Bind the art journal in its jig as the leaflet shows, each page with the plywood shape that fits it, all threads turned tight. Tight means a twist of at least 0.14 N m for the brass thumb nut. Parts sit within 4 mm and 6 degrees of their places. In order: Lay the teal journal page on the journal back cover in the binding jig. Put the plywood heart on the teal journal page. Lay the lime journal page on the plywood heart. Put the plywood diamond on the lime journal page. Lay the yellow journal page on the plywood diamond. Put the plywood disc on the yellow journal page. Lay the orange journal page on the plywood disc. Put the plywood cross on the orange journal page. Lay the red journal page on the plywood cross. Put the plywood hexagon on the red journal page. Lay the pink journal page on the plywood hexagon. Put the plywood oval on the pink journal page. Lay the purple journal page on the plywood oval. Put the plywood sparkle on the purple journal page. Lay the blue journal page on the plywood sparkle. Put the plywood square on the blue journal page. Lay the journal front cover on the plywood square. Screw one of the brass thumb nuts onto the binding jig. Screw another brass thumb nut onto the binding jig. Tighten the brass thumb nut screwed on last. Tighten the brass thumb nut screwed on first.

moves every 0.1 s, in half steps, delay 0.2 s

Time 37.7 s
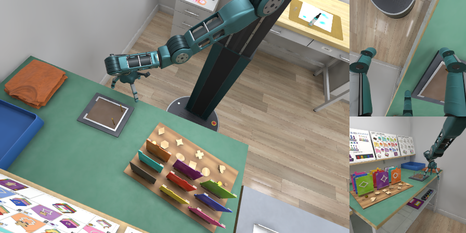C563 R468704387500600500450500413148t500416653i573542653m427542653e522635390

hold
B500500497
B501500488
B502500475
R499500502 B503500462
B504500451
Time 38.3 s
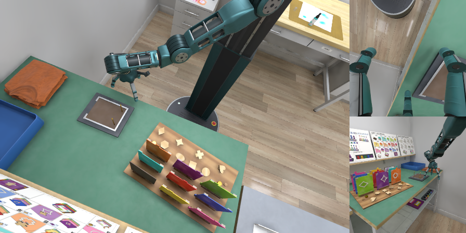C563 R467704391500600500448500415148t500416653i573542653m427542653e521635392

B505500442
R499500502 B505500433
R499500502 B506500426
B506500421
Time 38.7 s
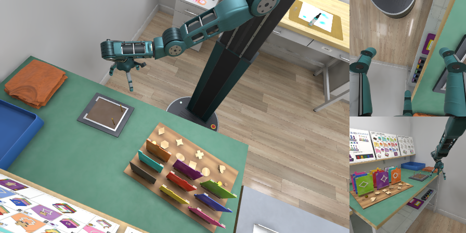C563 R462704410500600500435500424148t500416653i573542653m427542653e515635403

B507500419
B506499418
B506499419
B506499423
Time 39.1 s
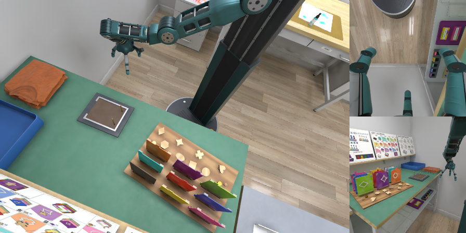C563 R460704440500600500419500441148t500416653i573542653m427542653e510634421

B506500429
B506500436
B505500444
B504500454
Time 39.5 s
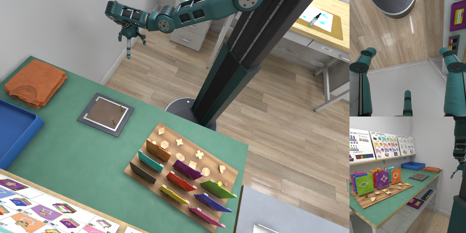C563 R464704466500600500409500459148t500416653i573542653m427542653e509634437

R501500498 B502500466
B501500478
B501500491
R499500496 B507500498
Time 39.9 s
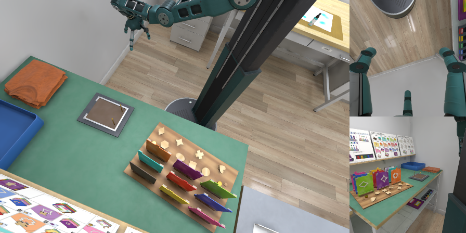C563 R469704479500600500405500469148t500416653i573542653m427542653e511635445

B519500499
B532500497
B544500494
B554500493
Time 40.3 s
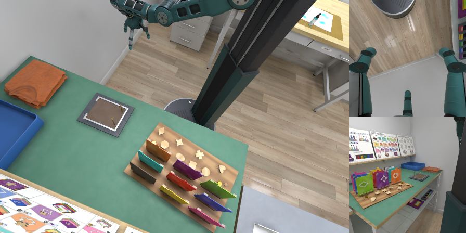C563 R464704477499600500405499470148t500416653i573542653m427542653e504635443

B562499492
B566499491
B566499492
B564499493
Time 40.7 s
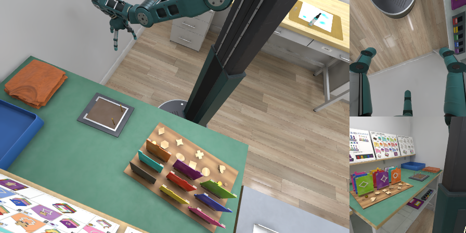C563 R441704473500600500404500472148t500416653i573542653m427542653e481635438

B559500493
B551500495
B540500496
R506496502 B528500496
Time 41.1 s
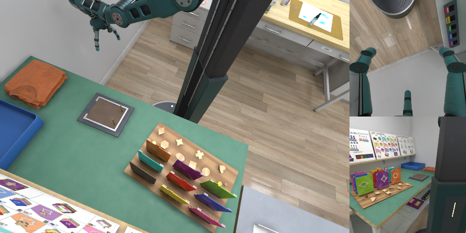C563 R418705468500600500404500474148t500416653i573542653m427542653e458635433

B514500498
hold
hold
hold
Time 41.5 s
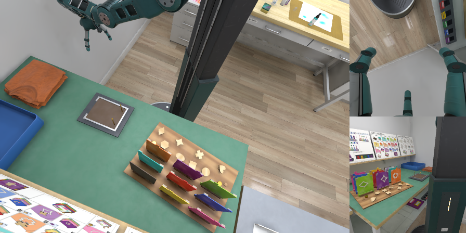C563 R411705467500600500403500474148t500416653i573542653m427542653e451635431

hold
hold
hold
hold
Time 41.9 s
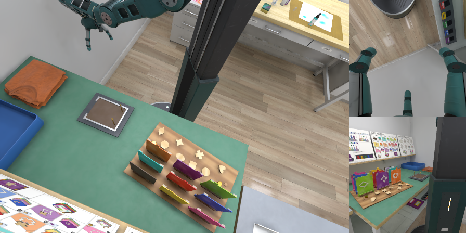C563 R412704467500600500403500474148t500416653i573542653m427542653e451635431

hold
R500506485497488503500t500504500i497498500m503498500
R499514470494476505500t500509500i492495500m508495500
R503516457494466507500t500511500i490494500m510494500
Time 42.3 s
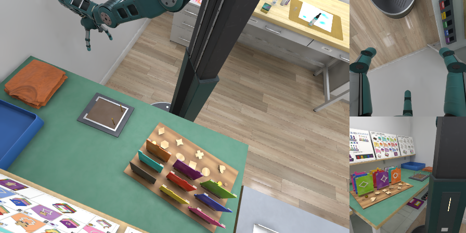C563 R412705467499600499404499472148t500417653i572541653m428541653e452636431

R506512452493462508500t500510500i491495500m509495500
R514510446493460508500t500507500i491495500m509495500
R519506445493460508500t500505500i491495500m509495500
R522502442492462506500t500505500i491495500m509495500
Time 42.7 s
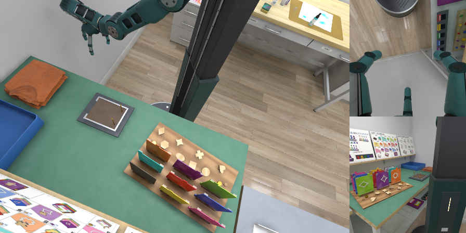C563 R412707457495600494415492448122t500430653i560534653m440534653e460647423

R520500439492462506500t500506500i491495500m509495500
R521496437493462508500t500508500i491495500m510495500
R523494436493460508500t500508500i490494500m510494500
R527492433493460508500t500508500i490494500m510494500
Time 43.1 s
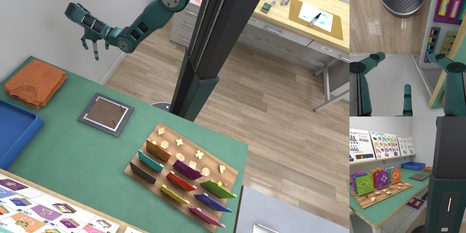C563 R417707444492599487433485427099t500438653i548528653m452528653e470656415

R527490431491462508500t500508500i490494500m510494500
R529488431491462508500t500508500i490494500m510494500
R530486430491462508500t500508500i489494500m511494500
R530486428491462508500t500511500i489494500m511494500
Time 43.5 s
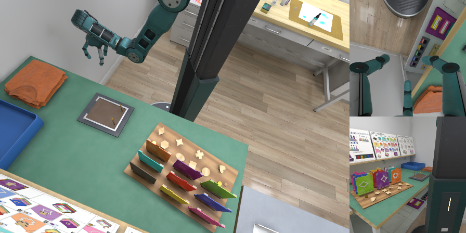C563 R422705430491598480457478412074t500449653i536521653m464521653e481662408

R531484426491462508500t500512500i489493500m511493500
R535482427491460508500t500513500i490494500m510494500
R535480425491460510500t500513499i494497499m506497499
R535480425491462508500t500513499i496498499m504498499
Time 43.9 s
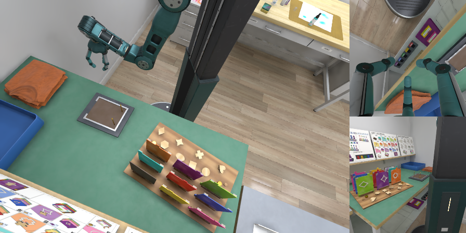C563 R429702414492596473484472405044t500463653i523513653m477513653e491666402

R535480425491462508500t500503499i495497498m505497498
R537480426491460508500t500509496i485491493m515491493
R537480426491460508500t500503500i500500501m500500501
R535478425491460508500
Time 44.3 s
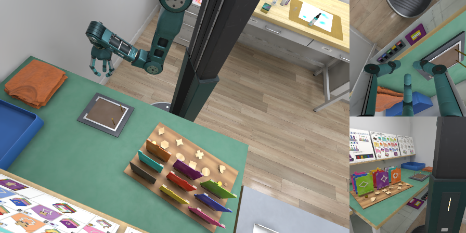C563 R436697399495594466513467407024t500474651i515509650m485509650e500667399

R533476426491462508500t500500502i507504503
R533476426491462508500t500504499i495497497m505497497
R533478426491462508500t500501501i501501500m499501500
R533478426491460508500t500500501
